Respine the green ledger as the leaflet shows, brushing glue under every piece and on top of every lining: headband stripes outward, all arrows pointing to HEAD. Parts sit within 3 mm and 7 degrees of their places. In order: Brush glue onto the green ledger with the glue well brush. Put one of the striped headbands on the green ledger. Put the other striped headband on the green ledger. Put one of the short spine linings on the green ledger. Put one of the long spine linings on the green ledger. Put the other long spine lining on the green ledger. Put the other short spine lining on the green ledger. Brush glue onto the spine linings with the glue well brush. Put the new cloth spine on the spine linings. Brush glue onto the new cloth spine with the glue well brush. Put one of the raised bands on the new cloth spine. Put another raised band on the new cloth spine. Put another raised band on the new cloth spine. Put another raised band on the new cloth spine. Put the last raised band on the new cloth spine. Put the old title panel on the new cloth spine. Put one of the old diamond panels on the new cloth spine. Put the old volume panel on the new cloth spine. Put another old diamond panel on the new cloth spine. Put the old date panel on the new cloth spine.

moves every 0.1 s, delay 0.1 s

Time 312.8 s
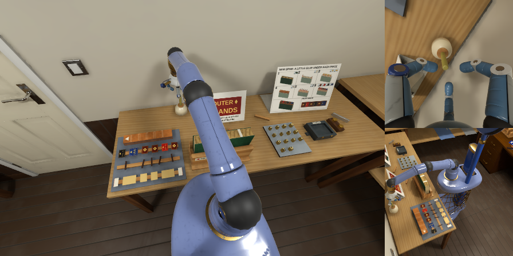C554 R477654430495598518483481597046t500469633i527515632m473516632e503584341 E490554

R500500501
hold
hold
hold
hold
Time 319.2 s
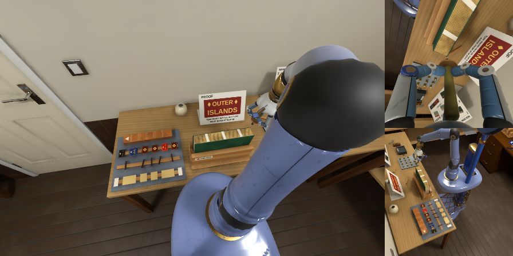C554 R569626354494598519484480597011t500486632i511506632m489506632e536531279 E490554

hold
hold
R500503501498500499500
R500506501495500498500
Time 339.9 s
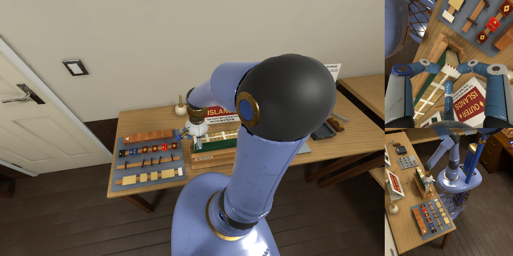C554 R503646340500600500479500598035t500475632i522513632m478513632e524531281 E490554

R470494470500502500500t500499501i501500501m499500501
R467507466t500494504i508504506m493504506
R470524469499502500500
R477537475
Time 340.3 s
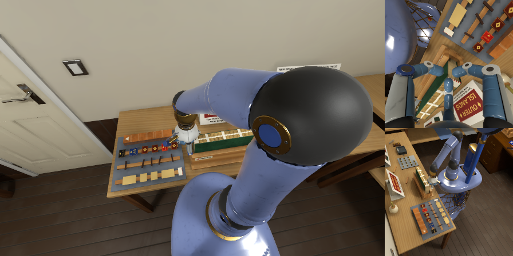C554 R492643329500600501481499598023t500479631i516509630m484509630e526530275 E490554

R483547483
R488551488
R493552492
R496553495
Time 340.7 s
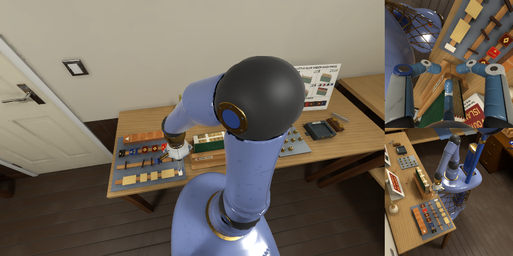C554 R484661321501600500482500598032t500476632i521511633m480512633e516533285 E490554

R499551497
R500547499
R501536500
R501525500
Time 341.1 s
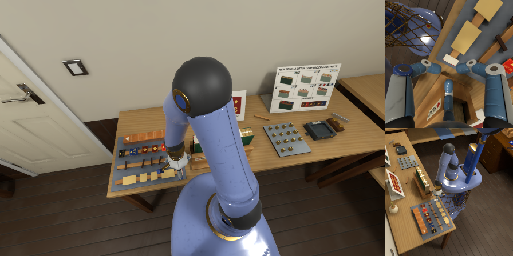C554 R483682319500600499482501598032t500476632i521512633m479512633e501542300 E490554

R501512500
R500504500
hold
R500500500
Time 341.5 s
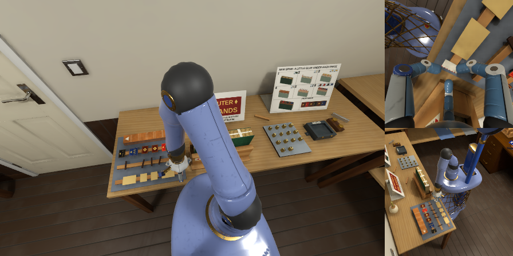C554 R483688319500600500482500598032t500476632i521512633m479512633e496547305 E490554

R500501500
R501507500
R501513499
R500516499
R500514500
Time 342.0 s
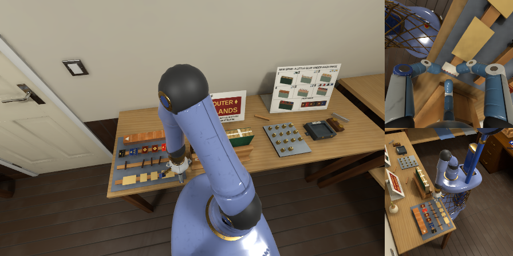C554 R483692319500600500482500598032t500476632i521512633m479512633e494549307 E490554

R500508500
hold
Ri500501500
hold
Rt500503500i497499500m503499500
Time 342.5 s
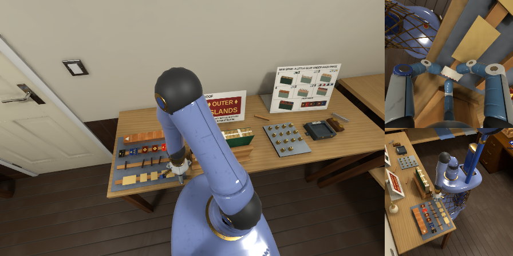C554 R483695319500600500482500598032t500476632i521512633m479512633e492552310 E490554

Rt500505500i496498500m504498500
Rt500505500i496497500m505497500
Rt500504500i496497500m504497500
Rt500503500i496498500m500500499
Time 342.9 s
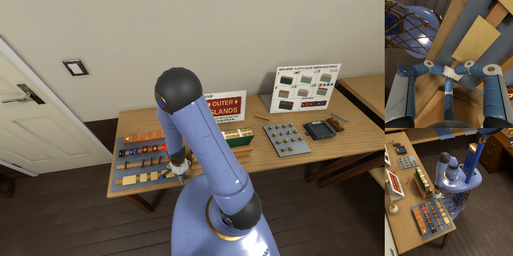C554 R483695319500600500482500598024t500481633i517510633m482510633e492552310 E490554

Rt500499499i498499499m503499498
Rt500501498i495498497m506497496
Rt500500499i497499498m505498498
hold
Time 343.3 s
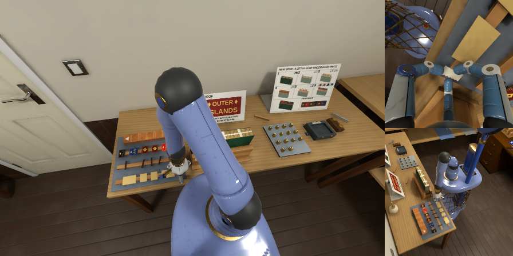C554 R483695319500600500482500598023t500481632i517509633m482509633e492552310 E490554

Ri497499498
R500499500
R500493500
R500485500
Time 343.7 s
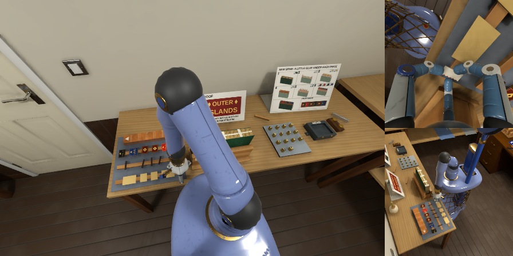C554 R483695319500600500482500598023t500481632i517509633m482509633e492552310 E490554

R500475500
R500469500
R500466500i496499498m505498497
R500465500t500501499
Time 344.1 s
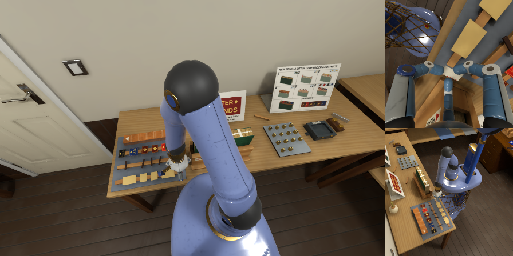C554 R483684319500600500482500598023t500481632i517509633m482509633e498545303 E490554

R501465501t500502499i495499498m506498497
R502465501i495499497
R503466501
R503466502
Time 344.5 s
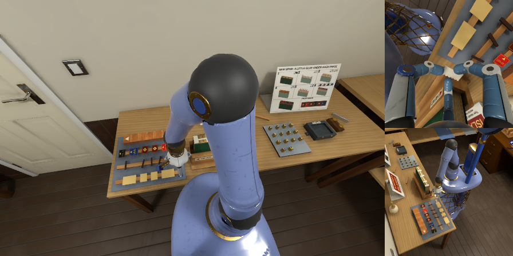C554 R483669319499600500482500598023t500481632i517509633m482509633e509536292 E490554

R505466503
R508466503
R510467504
R512468505
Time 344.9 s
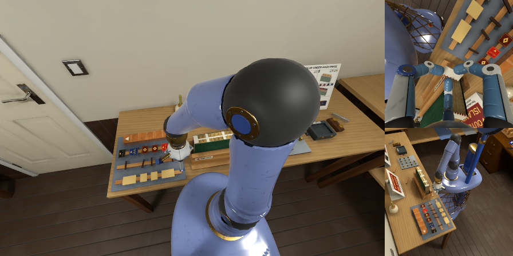C554 R486655320499600500482500598023t500481632i517509633m482509633e520531281 E490554

R517472507
R522476509
R526482511
R529488512500501499500
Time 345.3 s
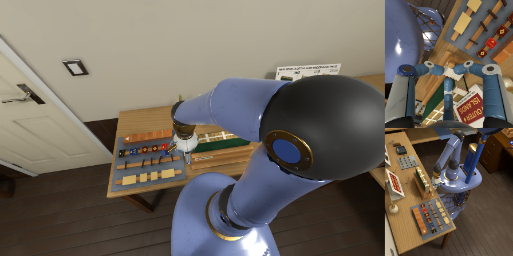C554 R494644323499600500482500598023t500481632i517509633m482509633e528530271 E490554

R532494512m506498496
R533497512
R533499512
R533500513
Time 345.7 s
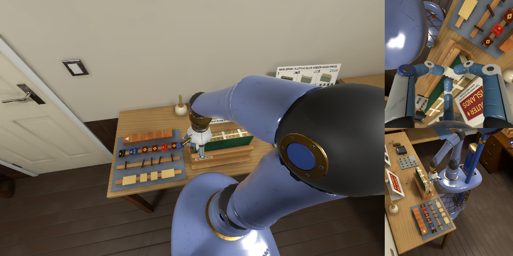C554 R507641328499600500483500599023t500481632i517509633m482509633e531530268 E490554

R533500513
R532500513
R532500512
R533500512m506499497
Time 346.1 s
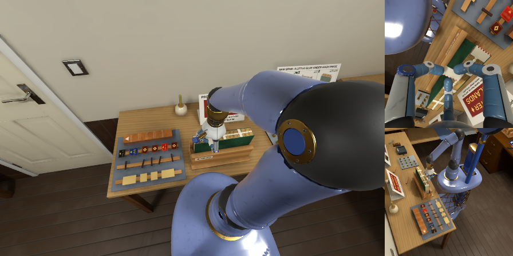C554 R521641333500600500483500599023t500481632i517509633m482509633e532530269 E490554

R533500512
R533500513
R532500512500500500500
R532500512
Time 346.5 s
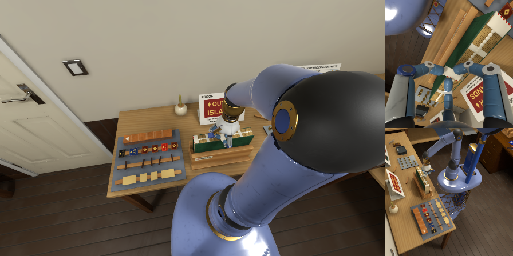C554 R536641339499600500483500598023t500481632i517509633m483509633e532530274 E490554

R533500512
R533500513
R532500513
R532501512
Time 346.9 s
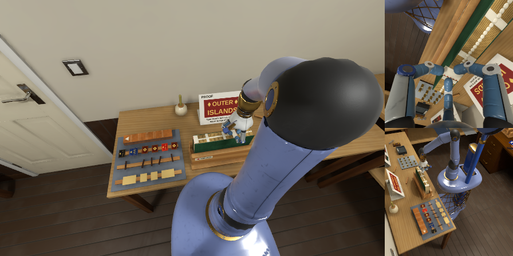C554 R548641343499600500483500599023t500481632i517509633m483509633e532531279 E490554

R533501512
R533500512
R533500512
R531502511e501506522
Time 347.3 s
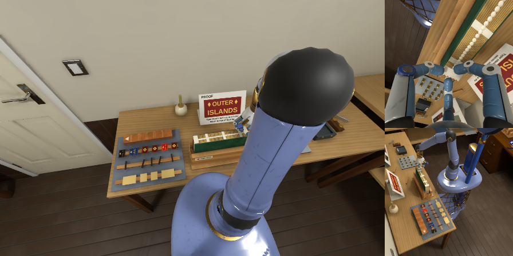C554 R562641348499600500483500598023t500481632i517509633m483509633e532532288 E490554

R522508508
R512513505
R505510502
hold
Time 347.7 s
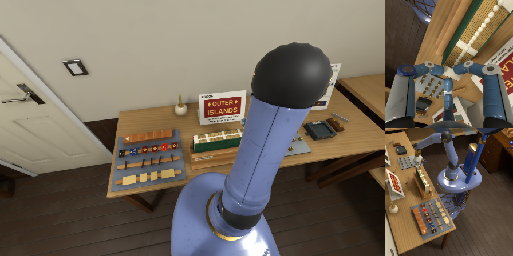C554 R570645351500600500483500599023t500482632i517509633m483509633e533535297 E490554

hold
hold
R499504500500501500500
R498507500
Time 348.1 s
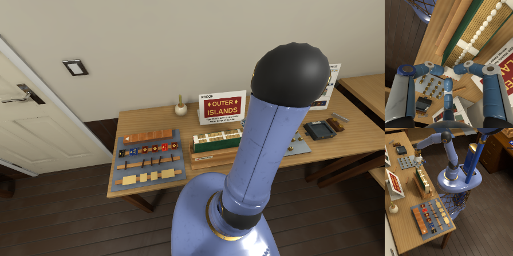C554 R570645351500600500483500599023t500482632i517509633m483509633e533535297 E490554

R498508500500501500500
R499507499
R500505499
hold
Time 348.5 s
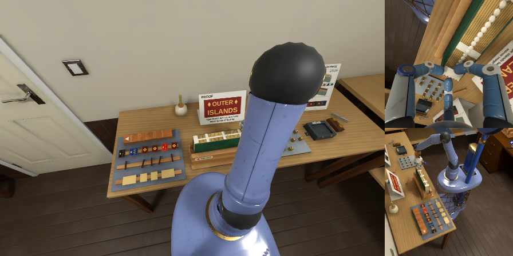C554 R569649351500600500484500599023t500482632i517509633m483509633e533536299 E490554

Rt500500499i496500499m505500498
hold
Ri495500498
R500500501500501500500i496499498m504499498
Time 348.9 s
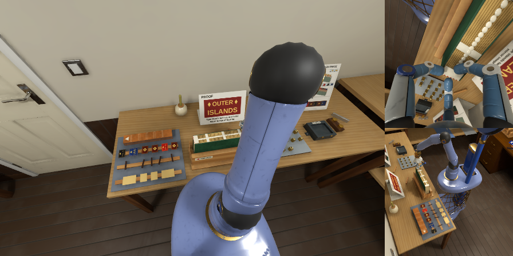C554 R569649351500600500484500599023t500481631i518509633m483509633e533536299 E490554

Rt500500501
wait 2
R501500500
R501501500
hold
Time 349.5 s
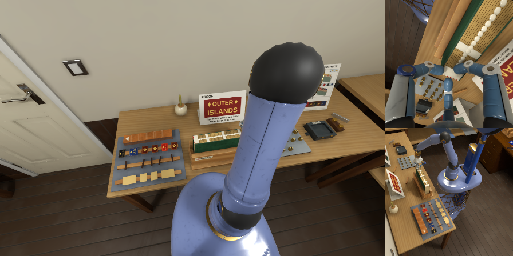C554 R570649351500600500485500599023t500481632i518508633m483509633e533536299 E490554

hold
Rm503499499
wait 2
Rt500498500i499501499m501501499
Rt500495500i503503500m497503500
Rt500493500i506505500m494505500
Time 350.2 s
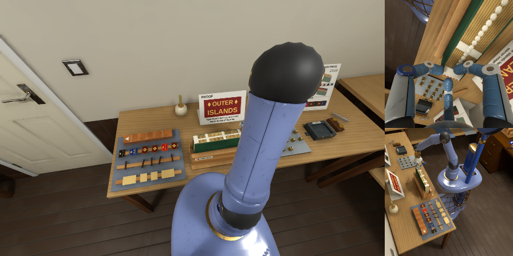C554 R570649351500600500485500599023t500480632i517509632m483509632e533536299 E490554

Rt500494501i506505501m494504501
Ri505504501
Ri504502501m498501500
Ri503502501
hold
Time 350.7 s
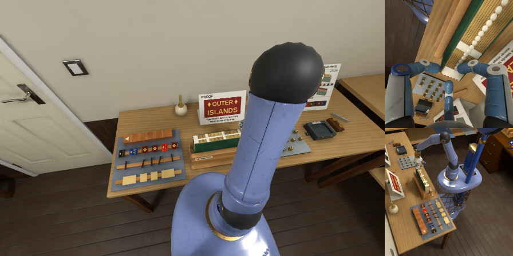C554 R570649351500600500485500599038t500473633i523513632m477513633e533536299 E490554

Ri502501501
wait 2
R499490500t500495500i507504501m495503501
R496480500t500491505i514508508m490505507
R481478495t500486512i513507512m488507512
R464484491t500487512i507504510m491505510
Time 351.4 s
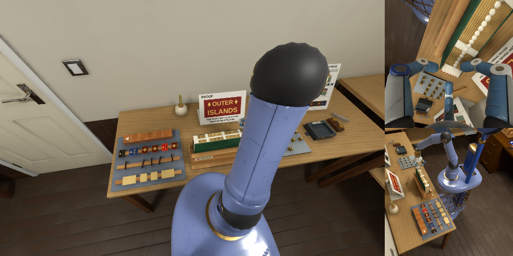C554 R569645351500600500485500599050t500468634i530517635m472516635e533535296 E490554

R451491488i505502506m492504507
R447496487t500495503i502501503
R444499486500499500500t500498500
R444500486
